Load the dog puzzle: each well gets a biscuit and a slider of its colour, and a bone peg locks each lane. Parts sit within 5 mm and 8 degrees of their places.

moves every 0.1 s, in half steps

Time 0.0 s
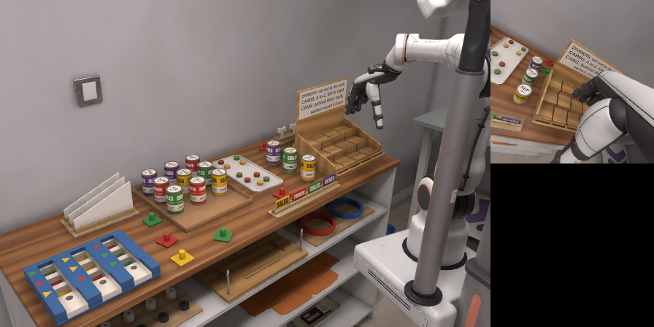C526 R603643626500600499457501590136t521485675i530648677m506649678r482650673l460647646e637569497

hold
Ri499500500m500498500
Ri497500500m500473498r500485502l500497502
Ri494500500m501437479r501441491l502469509
Ri493500499m502424446r502417458l509424494
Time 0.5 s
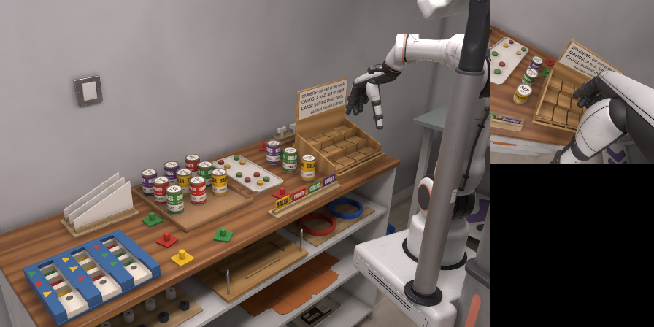C526 R603643626500600499457501590126t521485675i527648677m506615673r482625674l461637651e637569497

Rm503446440r503431425l510415454
Rm502479458r502470436l506447436
Rl501486452
R500500500m500499491r501500492l500501482
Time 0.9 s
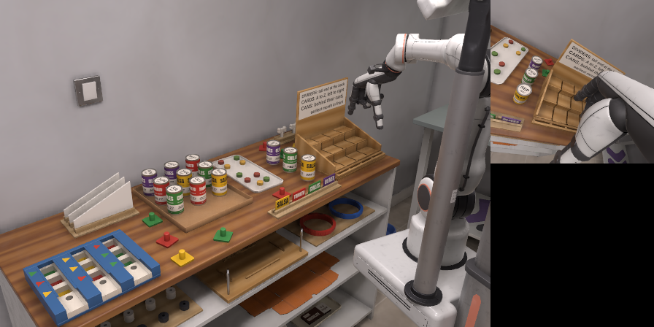C526 R603642626500600499457500590097t521484675i522643678m509562613r485557599l469553598e637569497

Rm500500494r501500497l501500495
Rl501500497 B500504500
Rl501500497 B502514500
Rl501501498 B503528500
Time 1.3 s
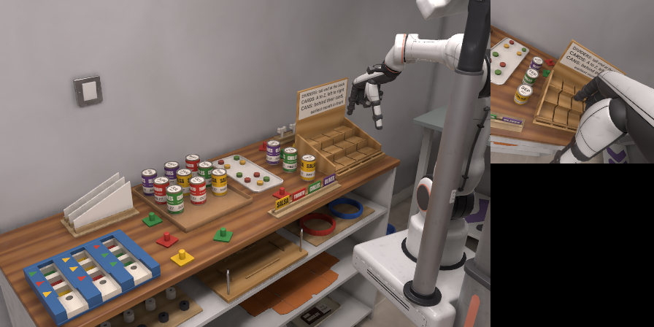C526 R602643626499600499457500590097t521484675i522643678m509562606r486557594l470554587e634569496

Rl501501498 B505541500
Rl500501499 B505552500
Rl500501499 B506558499
B507561499
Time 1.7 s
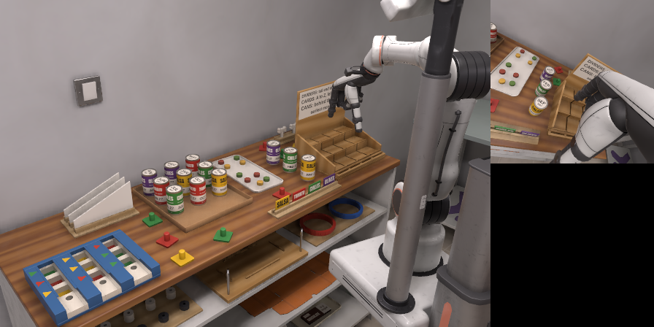C526 R581643618499600499457501590097t521484675i522643678m509562606r486557594l470555585e614569489

B507559500
B506555500
B505548500
B504538500
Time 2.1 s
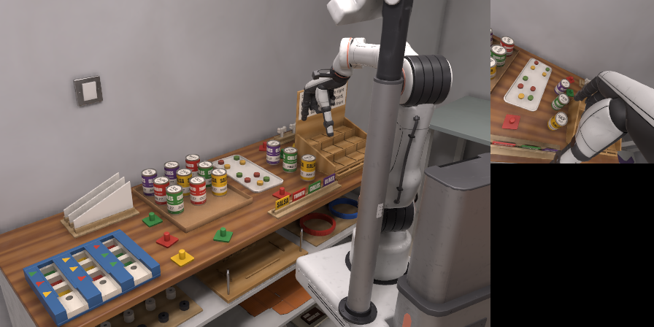C526 R558643611500600499458501591097t521484675i522643678m509562606r486557594l470555585e591569481

B503526500
B501512500
hold
hold
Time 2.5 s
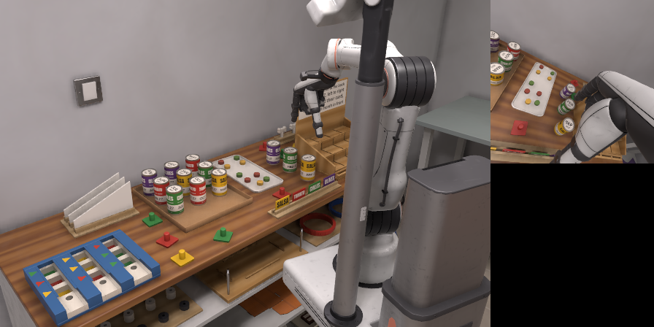C526 R551643608500600499458501591097t521484675i522643678m509562606r486557594l470555585e585569479

hold
hold
hold
hold
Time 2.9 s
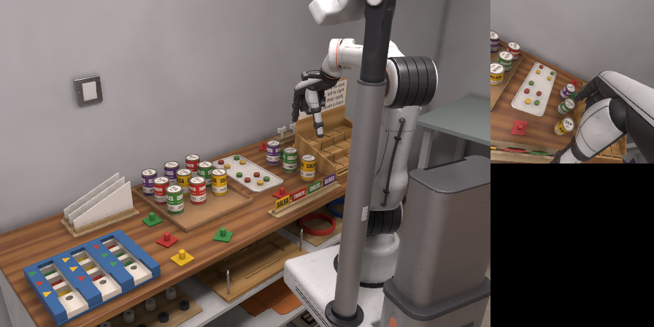C526 R552643608500600499457501591097t521484675i522643678m509562606r486557594l470555585e585569479

hold
R488500505500498500500t500504501i500497500
R475502510500496500500t500510501i500492500
R463512514500488500500t500514501i500492499
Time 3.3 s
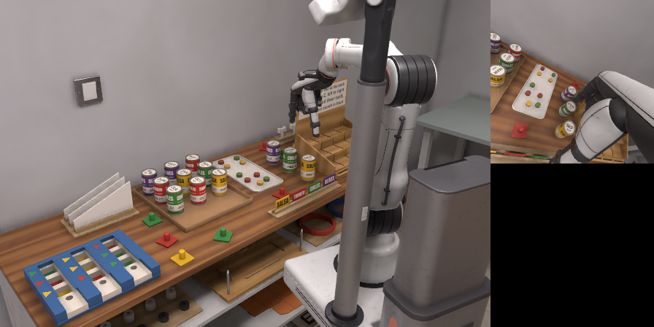C526 R548643610500600499455501589085t522492677i522635679m509562606r486557594l470555585e585569481

R455522517500478502500t500513500i500494498
R453526517502472502500t500512500i500492499
R453528517502472502500t500513500i500488500
R457530517500474502500t500513500i500486500
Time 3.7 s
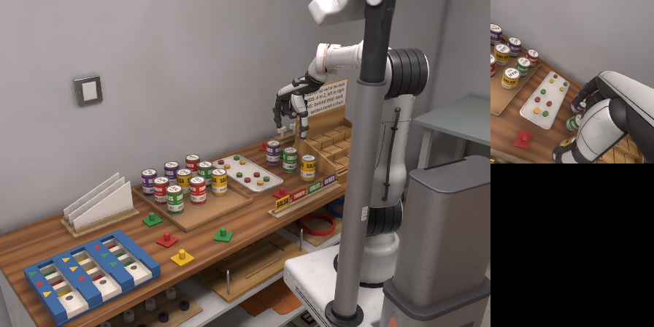C526 R539648613500600500440500580066t522506677i522626678m509562606r486557594l470555585e584568490

R457532517500472502500t500512500i500487500
R459536517502472504500t500511500i500487500
R461538515502474504500t500510500i500488500
R463540514502472504500t500510500i500489500
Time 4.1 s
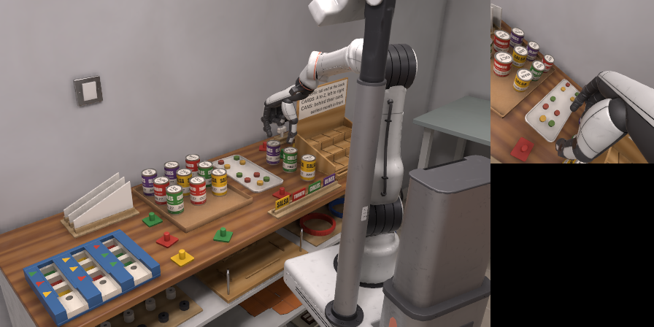C526 R529657617499600500423500564040t522523677i522607678m509562606r486557594l470555585e581568501

R463540514502472502500t500509500i500496500
R467542512500474502500t500508500i500496500
R469546510500474502500t500501500i500497500
R473548510502472504500t501509498i501486498m500500497r500501497l500500497
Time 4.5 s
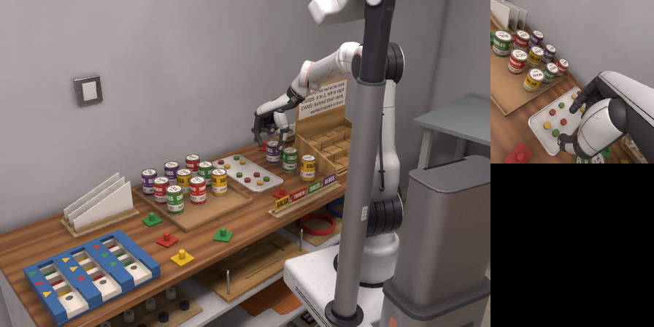C526 R521667620499600500412499547030t522530677i522601678m509562606r486557594l470556585e578569513

R477548510502472504500t500502500i499498500m500499500r499500500l500500499
R480552507500474502500t500510499i500493499m500500498r500500499l500500499
R482552507500474502500t499498501i499505501m500500502r500500502l500500502
R484554505500474502500r500500501
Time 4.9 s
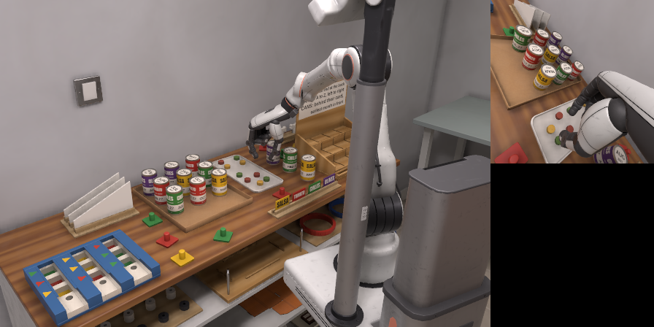C526 R517677622498600500405498530020t522537676i522595677m509562604r486557593l469556584e575572524

R488554503500474502500
R492554501500474502500
R494554502502474502500l501500500
R496552502502476502500
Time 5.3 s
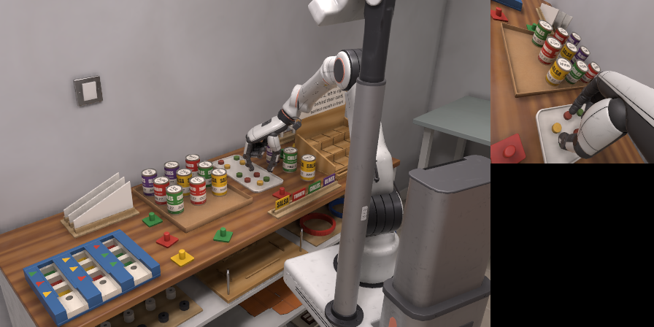C526 R514691623497600500400497508026t521533677i522600678m509562606r486557594l470556585e572577536

R498546500500480502500
R500534500500488502500
R502524498
R502510498
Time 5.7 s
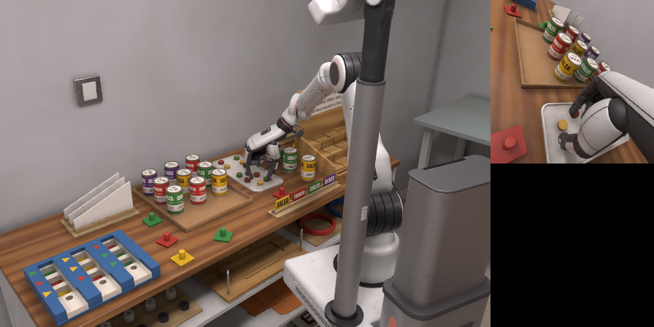C526 R514698623497600500400497500026t521533677i522600678m509562606r486557594l470556585e571581542

hold
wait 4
R502496498
hold
R502498498
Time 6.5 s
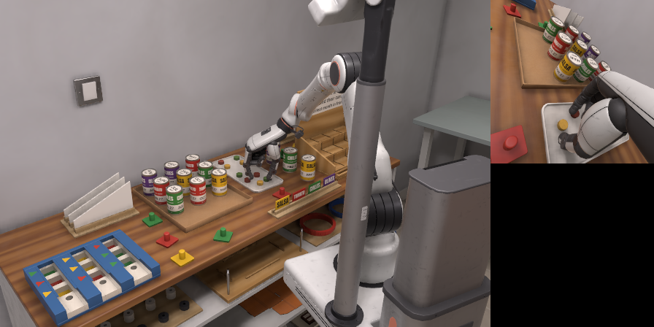C526 R514698623496600500400496500026t521533677i522600678m509562606r486557594l470556585e571581542

hold
hold
R500506494t500505500i499496500
R499512490
R499514492t500505500i499495500
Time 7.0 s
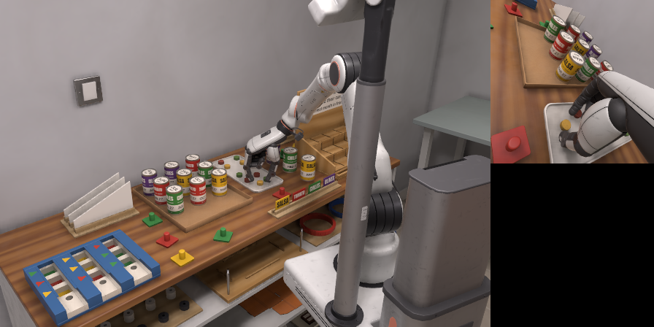C526 R514700621497600500400497500020t521537677i521597678m509562606r486557594l470556585e571581542

R502510498t500504500i500495500
R502508500t500504500i500495500
R502506498t500504500i500494500
Rt500504500i500494500
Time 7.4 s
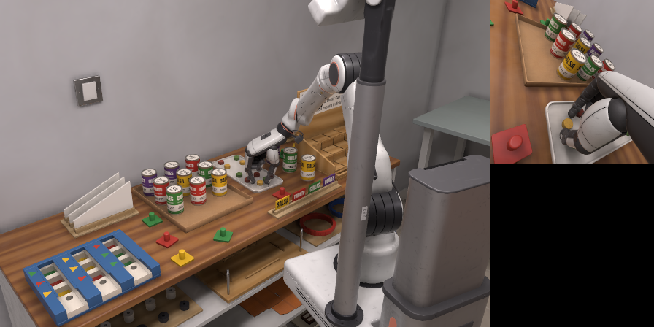C526 R514701622497600500400497500013t521541677i521591678m509562606r486557594l470556585e571582543

Rt500504500i501494500
R500502498t500505500i501494500
Rt500505500i501494500
Rt500506500i500494500
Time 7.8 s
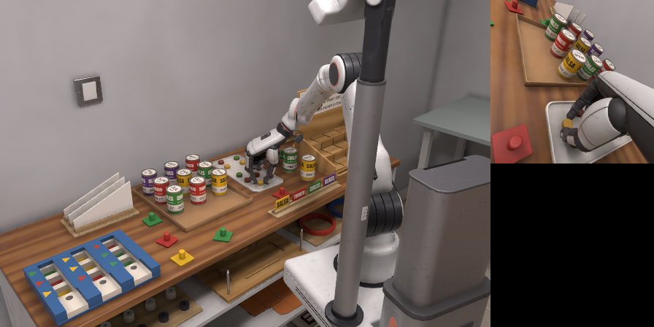C526 R514701622497600500400497501007t521544677i522585679m509562606r486557594l470556585e571582543

Rt500504499i500496499m500500499r500500499l500500499
R500498498m500500496r500501497l500500497
R500492496m500500495r500500496l500500496
R499482488m500500495r500500496
R496474476500502500500r500501497l501501497
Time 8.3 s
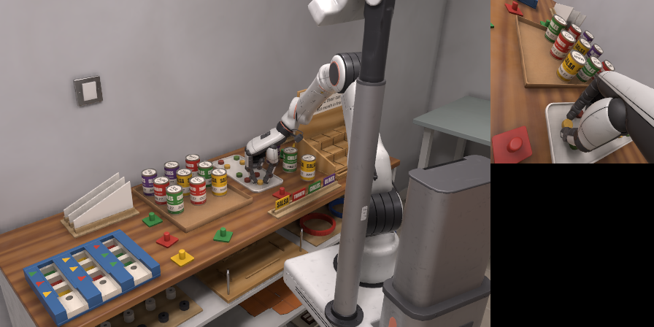C526 R514700621497600500400497500007t521544677i522584679m509562601r486557590l470556581e571581541

R489466459500504500500
R478460443498508498500
R463452420498514498500
R445446397498518498500
